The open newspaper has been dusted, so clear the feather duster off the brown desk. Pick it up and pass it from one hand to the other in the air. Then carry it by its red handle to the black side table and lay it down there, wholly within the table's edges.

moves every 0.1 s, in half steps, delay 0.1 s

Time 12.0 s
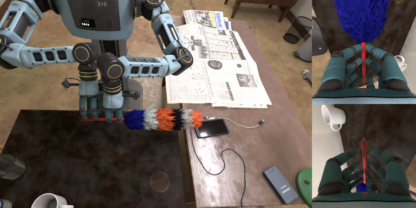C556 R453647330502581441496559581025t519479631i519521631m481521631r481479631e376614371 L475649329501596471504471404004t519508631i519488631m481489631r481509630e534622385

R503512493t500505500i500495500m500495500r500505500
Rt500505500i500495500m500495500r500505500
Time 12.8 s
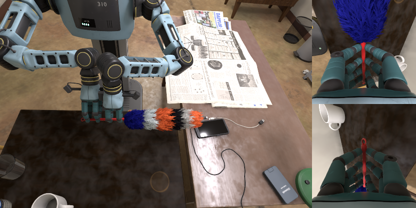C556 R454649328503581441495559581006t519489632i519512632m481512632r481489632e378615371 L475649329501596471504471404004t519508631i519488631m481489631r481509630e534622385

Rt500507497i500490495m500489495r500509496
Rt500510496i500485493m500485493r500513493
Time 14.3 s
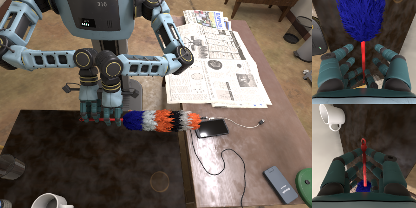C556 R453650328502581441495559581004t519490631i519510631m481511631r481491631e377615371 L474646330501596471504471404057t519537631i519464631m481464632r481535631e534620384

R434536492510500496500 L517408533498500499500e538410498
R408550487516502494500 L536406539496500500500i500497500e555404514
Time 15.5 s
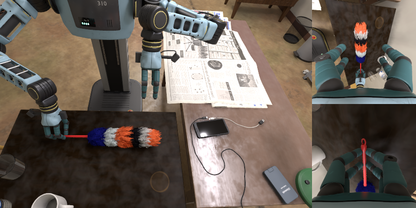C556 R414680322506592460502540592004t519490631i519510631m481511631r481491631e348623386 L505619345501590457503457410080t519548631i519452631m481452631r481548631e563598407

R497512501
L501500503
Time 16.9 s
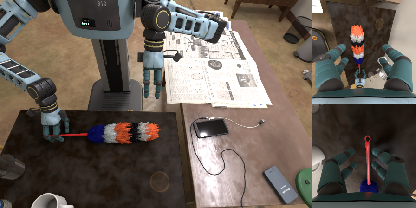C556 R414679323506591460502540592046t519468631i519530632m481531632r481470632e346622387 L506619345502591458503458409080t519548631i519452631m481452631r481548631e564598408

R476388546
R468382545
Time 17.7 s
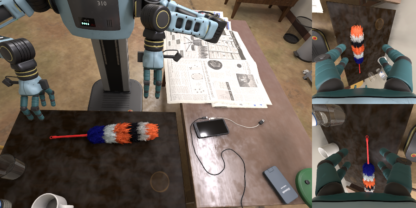C556 R406648334506591460502540591069t519457631i519543631m481543631r481458631e336611392 L506619345502591458503458409080t519548631i519452631m481452631r481548631e564598408

hold
hold
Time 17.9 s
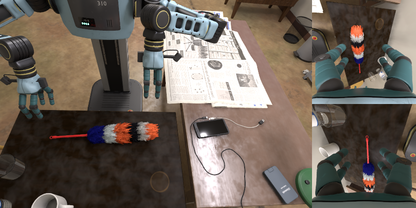C556 R405647335506591460502540592069t519457631i519543631m481543631r481458631e335610392 L506619345502591458503458409080t519548631i519452631m481452631r481548631e564598408

hold
hold
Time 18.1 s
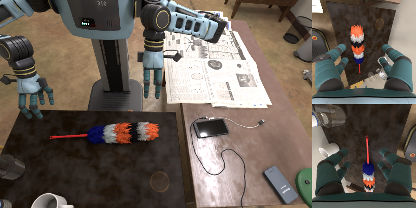C556 R405647335506591460502540592069t519457631i519543631m481543631r481458631e335610392 L506619345502591458503458409080t519548631i519452631m481452631r481548631e564598408

hold
hold
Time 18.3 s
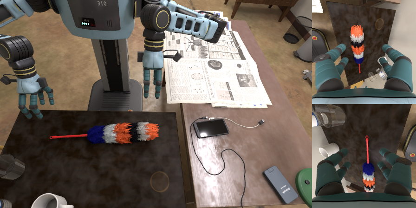C556 R405647335506591460502540592069t519457631i519543631m481543631r481458631e335610392 L506619345502591458503458409080t519548631i519452631m481452631r481548631e564598408

hold
hold
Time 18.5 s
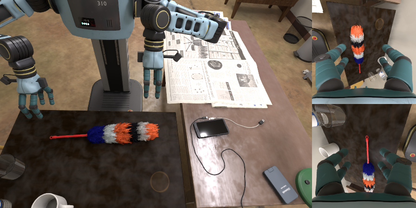C556 R405647335506591460502540592069t519457631i519543631m481543631r481458631e335610392 L506619345502591458503458409080t519548631i519452631m481452631r481548631e564598408

hold
hold
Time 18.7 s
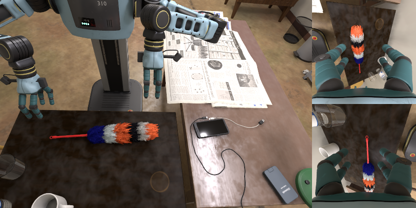C556 R405647335506591460502540592069t519457631i519543631m481543631r481458631e335610392 L506619345502591458503458409080t519548631i519452631m481452631r481548631e564598408

done
